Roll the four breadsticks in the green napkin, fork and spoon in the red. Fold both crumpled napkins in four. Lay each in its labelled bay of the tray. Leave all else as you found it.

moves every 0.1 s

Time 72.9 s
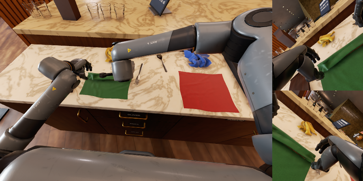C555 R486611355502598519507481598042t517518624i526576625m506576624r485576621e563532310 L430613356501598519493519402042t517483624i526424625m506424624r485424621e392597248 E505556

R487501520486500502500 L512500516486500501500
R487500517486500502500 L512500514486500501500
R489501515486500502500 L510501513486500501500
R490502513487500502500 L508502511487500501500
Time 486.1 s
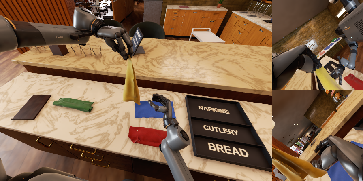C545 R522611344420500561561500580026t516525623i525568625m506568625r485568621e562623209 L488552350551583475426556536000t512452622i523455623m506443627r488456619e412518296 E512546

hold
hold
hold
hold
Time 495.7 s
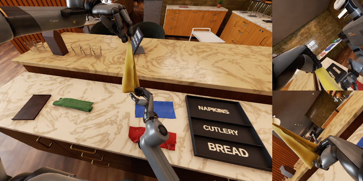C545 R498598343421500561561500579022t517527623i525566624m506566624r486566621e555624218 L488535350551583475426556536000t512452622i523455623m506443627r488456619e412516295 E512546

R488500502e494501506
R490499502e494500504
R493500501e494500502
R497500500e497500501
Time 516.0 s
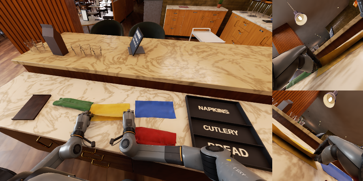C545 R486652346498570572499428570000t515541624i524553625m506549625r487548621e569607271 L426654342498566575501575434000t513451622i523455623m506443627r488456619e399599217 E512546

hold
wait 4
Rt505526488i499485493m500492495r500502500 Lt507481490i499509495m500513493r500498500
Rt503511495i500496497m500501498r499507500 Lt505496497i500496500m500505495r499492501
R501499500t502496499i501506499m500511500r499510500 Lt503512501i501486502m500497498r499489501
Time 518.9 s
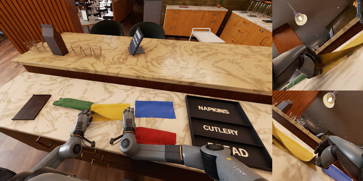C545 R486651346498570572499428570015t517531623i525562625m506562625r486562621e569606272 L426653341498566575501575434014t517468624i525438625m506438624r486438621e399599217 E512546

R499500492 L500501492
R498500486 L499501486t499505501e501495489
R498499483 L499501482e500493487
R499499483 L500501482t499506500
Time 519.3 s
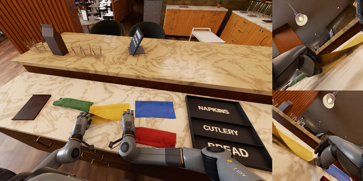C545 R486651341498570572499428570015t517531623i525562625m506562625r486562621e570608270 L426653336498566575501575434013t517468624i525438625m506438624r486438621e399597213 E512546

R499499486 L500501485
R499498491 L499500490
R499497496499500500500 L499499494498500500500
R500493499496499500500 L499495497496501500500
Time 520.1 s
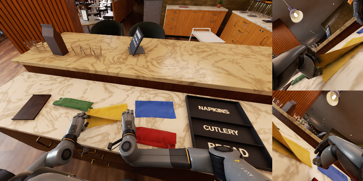C545 R486643336495578563495437578015t517531623i525562625m506562625r486562621e576605271 L425647331501576565497565424017t516472624i525438625m506438624r486438621e397590206 E512546

R501479501490496499500 L498480502488504500500
R501482501492497500500 L499482502491503501500e558535479
R501487501494498500500 L499487500493502501500t500499500e564538487
R501493500 L499495498495501500500e540522496
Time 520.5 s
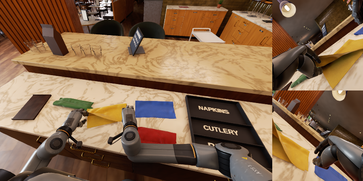C545 R486637336493585553491447584015t517531623i525562625m506562625r486562621e580603273 L425641331503584555494555416015t517469623i525438625m506438624r486438621e417601199 E512546

R500498500 L499499499e514507499
Le502501500
hold
hold
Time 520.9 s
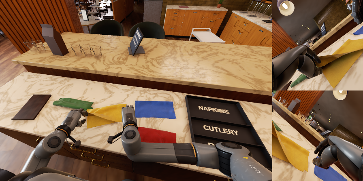C545 R486635336493585552490448585015t517531623i525562625m506562625r486562621e580602273 L424640331504585552493552415014t517469623i525438625m506438624r486438621e421603199 E512546

hold
R501500500500499500500
R501500500 L501500499
hold
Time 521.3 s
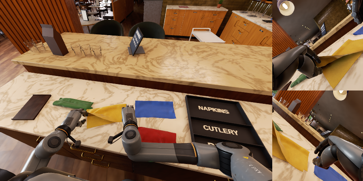C545 R486635336493585552489448585015t517531623i525562625m506562625r486562621e580602273 L424640331504585552493552415014t517469623i525438625m506438624r486438621e420603199 E511546

hold
hold
hold
R500503501499500500500 L500502500500499500500
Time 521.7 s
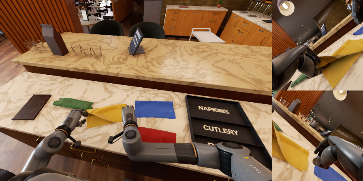C545 R486636336493585552489448585015t517531623i525562625m506562625r486562621e580602273 L424640331504585552493552415014t517469623i525438625m506438624r486438621e420603199 E512546

R498507503499499500500 L500505500500497500500
R497511505498497500500 L500509500500496500500
R496515506497496499500 L499512499500494500500
R496518507496496499500e498497505 L499513499500493500500
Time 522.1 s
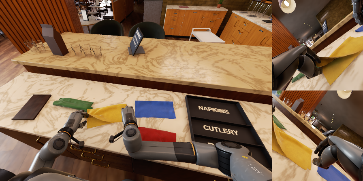C545 R484641338492587548485451586015t517531623i525562625m506562625r486562621e580602273 L424644330500585552500552415014t517469623i525438625m506438624r486438621e426605198 E512546

R495518507496496500500 L500514499500493500500
R495517507497496500500 L500514499500493500500
R495516507497496499500 L499513499500493501500
R497513505498496499500 L500510499500495501500
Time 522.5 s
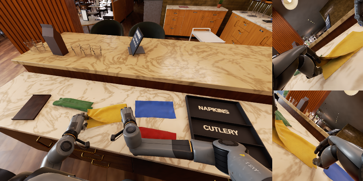C545 R482648341490589544480455587015t517531623i525562625m506562625r486562621e578602275 L424649330495585552507552415014t517469623i525438625m506438624r486438621e436608199 E512546

R498509503498497500500 L500506500500497500500
R499504502 L500503500
hold
hold
hold
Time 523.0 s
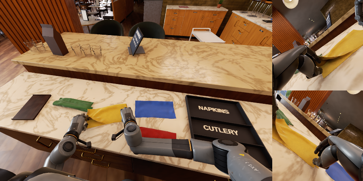C545 R482650342489590542478457588015t517531623i525562625m506562625r486562621e578602275 L424651330494585552510552415014t517469623i525438625m506438624r486438621e439609199 E512546

hold
hold
hold
L499500500
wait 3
R500501499
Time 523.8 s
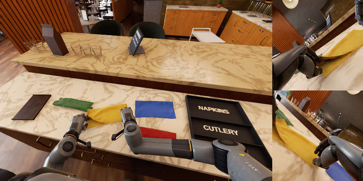C545 R482650342489590542478457588015t517531623i525562625m506562625r486562621e578602275 L423651330494585552510552415014t517469623i525438625m506438624r486438621e439609199 E512546

R500502499
R501503499
R501504499
R502505499
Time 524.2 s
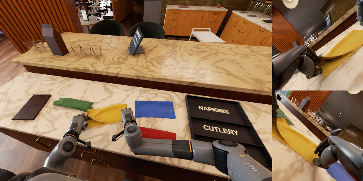C545 R482651341489590542478457587015t517531623i525562625m506562625r486562621e578602274 L423651330494585552510552415014t517469623i525438625m506438624r486438621e439609199 E512546

R501505498
R501504499
R501502499
hold
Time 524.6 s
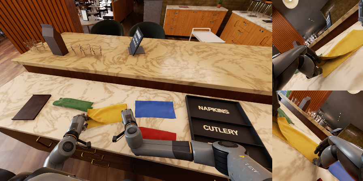C545 R483653341489590542478457588014t517532623i525562625m506562625r486562621e578603274 L423651330494585552510552415014t517469623i525438625m506438624r486438621e439609199 E512546

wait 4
R500501501
hold
hold
Rt499499501
R502501501
R503501501e502497502
R505501501
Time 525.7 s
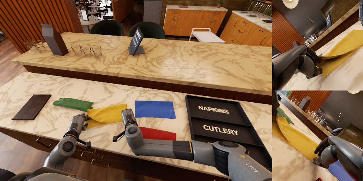C545 R483653341489590542478457588013t517533624i525562625m506562625r486562621e578602274 L423651330494585552510552415014t517469623i525438625m506438624r486438621e439609199 E512546

R506501502
R506501501t500497500
R505501501
R505501501
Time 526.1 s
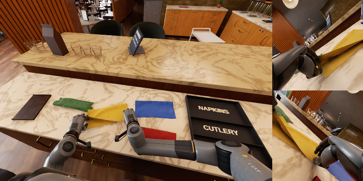C545 R485653342489590542478457588013t517533623i525562625m506562625r486562621e580601274 L423651330494585552510552415014t517469623i525438625m506438624r486438621e438609199 E512546

R505501501
R505501501t499497501
R504501501t498496501
R503501501
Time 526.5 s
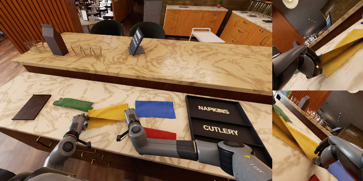C545 R487653342489590542478457587013t518533623i525562625m506562625r486562621e582601274 L423651330494585552510552415014t517469623i525438625m506438624r486438621e439609199 E512546

hold
R501501501
Rt497495501
hold
Lm500499500
L501500499
L502501497501499500500
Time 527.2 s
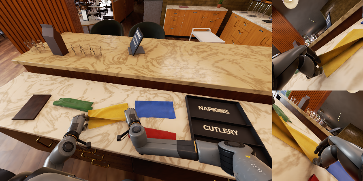C545 R487653342489590542478457588014t517532624i525562625m506562625r486562621e582601273 L424651330494585552510552415014t517469623i525438625m506437625r486438621e439609199 E512546

L504502495502500500500
L505504494502500500500m500501500
Rt498495501 L505505493502500500500
L505504493502500500500
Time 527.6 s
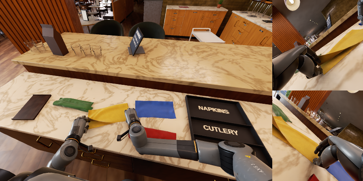C545 R487653342489590542478457587014t516532624i525562625m506562625r486562621e582601274 L426653327493584555510555417014t517469623i525438625m506438625r486438621e433606196 E512546

L505503494502500500500
Rt499495501 L504502497
L502501498
Rt500495500
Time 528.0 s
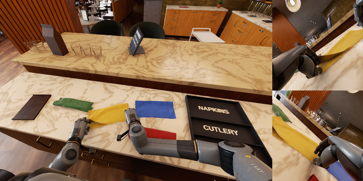C545 R487653342489590542478457587014t516531624i525562625m506562625r486562621e582601274 L427653326493583556510556418013t517468623i525438625m506438625r486438621e429603195 E512546

hold
hold
Lm500493500r499494500
Rt500496501 Lr499492500
Lm500493500r499492500
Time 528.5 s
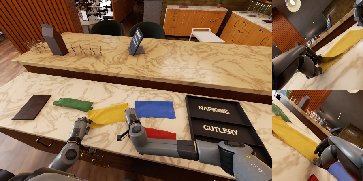C545 R488653342489590542478457587015t516531623i525562625m506562625r486562621e582601274 L427653325493583556510556418016t517468623i525438625m506432625r485431621e429603195 E512546

Lm500492500r499491501
Lm500492500r499491500
Lm500491501r499491500
Lm500491500r499492499
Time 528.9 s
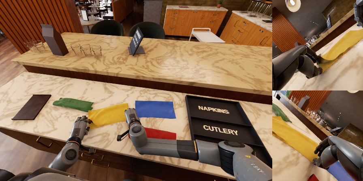C545 R488653342489590542478457587015t517531623i525562625m506562625r486562621e582601274 L427653326493583556510556418021t517468623i525438625m506422625r485421622e429603195 E512546

Rt500496502 Lm500491500r499492499
Lm500493500
Lm500496500
Rt500496501
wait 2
L500500499
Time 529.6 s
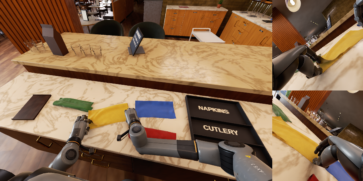C545 R488653342489590542478457587014t517532624i525562625m506562625r486562621e582601274 L427653326493583556510556418026t517468623i525438625m506414625r484414621e429603195 E512546

L500500497
L501500494
Rt501496500 L501500492
L501500490
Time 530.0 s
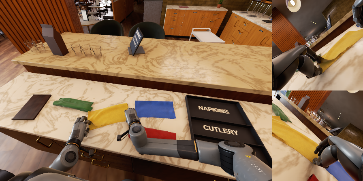C545 R488653342489590542478457588014t517532624i525562625m506562625r486562621e582601274 L427653323493583556510556418026t517468623i525438625m506414625r484414621e427601193 E512546

L501500489
L501500489
L501500490
Rt500496501 L501500491
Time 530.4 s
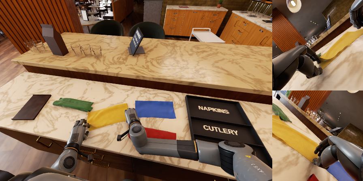C545 R488653342489590542478457587014t517531623i525562625m506562625r486562621e582601274 L428653318493583556510556418026t517468623i525438625m506414625r484414621e423596190 E512546

L501500491e494491495
L501500493e496493496
L501500495e497495497
Le498498499
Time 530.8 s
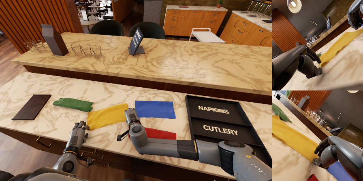C545 R488653342489590542478457587014t517531624i525562625m506562625r486562621e582601274 L428653315493583556510556418026t517468623i525438625m506414625r484414621e421593188 E512546

hold
hold
hold
R500497500 L499496500499501500500
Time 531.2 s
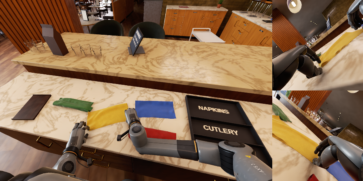C545 R488653342489590542478457587014t517531624i525562625m506562625r486562621e582601274 L428653315493583556510556418026t517468623i525438625m506414625r484414621e421593188 E512546

R500492500t499497501 L498492500497501500500
R500485500 L498487501495502500500
R500481500t500502499e504493505 L498483501495503500500e531507494
R501479500t500503499e505491506 L496480501494504500500e531508498
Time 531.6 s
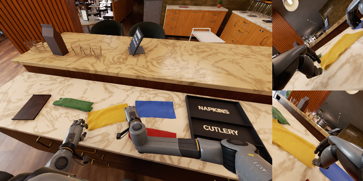C545 R488646342489590542478457587016t517529624i525562625m506562625r486562621e583599275 L427647315495586550507550414026t517468623i525438625m506414625r484414621e430594186 E512546

R502478500e506492505 L494480503493504500500e528511502
R504479501498498499500e509490505 L492481505493504500500e517513507
R506480502497497499500t500501500e512487505 L491481507494505500500e504513511
R509480504496495498500 L490481510494506500500e491514515
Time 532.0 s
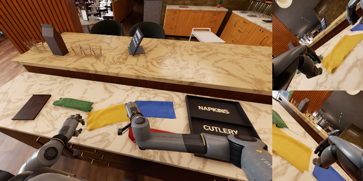C545 R490637343489591539475460588015t517531624i525562625m506562625r486562621e587595277 L424638317499591542500542409026t517468623i525438625m506414625r484414621e438599189 E512546

R513481504494493497500 L489482513494506500500
R516482505493492497500 L487483515494507500500
R518482506492491497500 L486483517495507500500
R519484506491490497500 L485484518495507501500
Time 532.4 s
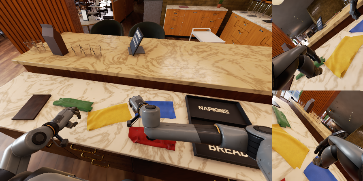C545 R497629344489596527462470588014t517531624i525562625m506562625r486562621e596584279 L418631323503594534490534406026t517468623i525438625m506414625r484414621e427605198 E512546

R518486506491490497500 L486486518496507501500
R515490505493492497500 L489489515497506500500
R511493504495494498500 L492492510498504500500
R507496501 L495496505
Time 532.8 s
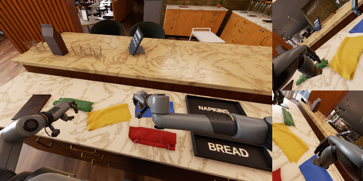C545 R503625346490598517451480585014t517531624i525562625m506562625r486562621e602573280 L414627329505596529483530406026t517468623i525438625m506414625r484414621e416607208 E512546

R503498500499499500500
hold
hold
R502502501500498499500t500497500i500503500m500503500r500503500 L503501501499502500500t500510500i501490500m500514500r501512500
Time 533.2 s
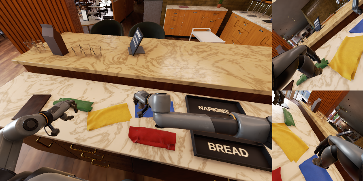C545 R503625346490598517451480585014t517531624i525562625m506562625r486563621e602572281 L414627329505596529482529406026t517469623i525438625m506414625r484414621e415607209 E512546

R504503503500495499500t500492500i501508500m500508500r499508500e503491501 L507503503499505501500t500513500i501487500m500511500r501511500
R508505504499493499500t500487500i501513500m500513500r499510500 L511504504498508502500
R511506505498490498500t500490500i501510500m500510500r499510500 L514505505498511502500
R512507506498488498500 L516506506497512503500
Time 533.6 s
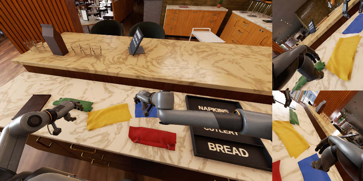C545 R506627348490599514440483578038t517520624i526574625m506574625r485574621e604567281 L419629331506597526469526409040t517481623i526425625m506425625r485425621e412607212 E512546

R513507507499487498500 L517507507497513503500
R513507507498487498500 L518507507497514502500
R513507507498487497500 L518507507497514502500
R513507507498487497500 L517506507497513503500
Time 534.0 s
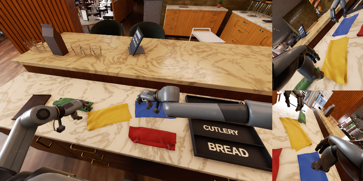C545 R512630351492599510425487565040t516519624i526575625m506575625r485575621e605558283 L427632334507598520450520416040t517481623i526425625m506425625r485425621e406607219 E512546

R513508506498487498500 L518506507497513503500
R513508506498487498500 L518507507497514502500
R513507506498488498500 L517507507497513502500
R512505507499490498500e474459516 L514506505497511502500
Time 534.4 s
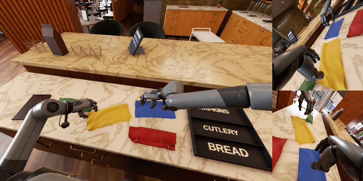C545 R517634354492600507414490550040t516519624i526575625m506575625r485575621e599543288 L434635337506599514434514426040t517481623i526425625m506425625r485425621e402607229 E511546

R509503506499492498500e480475511 L511504504498509502500
R507503504499493498500e498504502 L510503504498507502500
R507504503499492498500e511525495 L512504504498508502500
R512506504498490498500e512534495 L516505505498511502500
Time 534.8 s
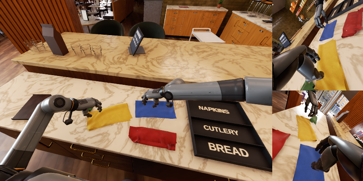C545 R521635356495600505408493539040t516519624i526575625m506575625r485575621e597542290 L439637338505599510424510435040t517481623i526425625m506425625r485425621e401607236 E512546

R513507506498488498500 L519506507497513502500
R513507507498487498500 L519507507497513502500
R511507507499486497500 L517507507497513503500
R511507507499486497500 L517507507497514503500
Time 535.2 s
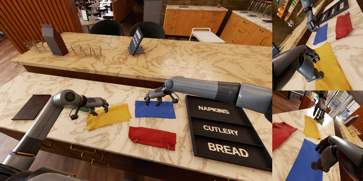C545 R526638359498600502402497521040t516519624i526575625m506575625r485575621e598554289 L447640341502600505413504452040t517481623i526425625m506425625r485425621e400607246 E512546

R511507506498487498500 L517506506497514502500
R512506506498489498500 L517506506497512502500
R511505505499490498500 L515505505498510502500
R507504504500492499500 L511504504498508502500
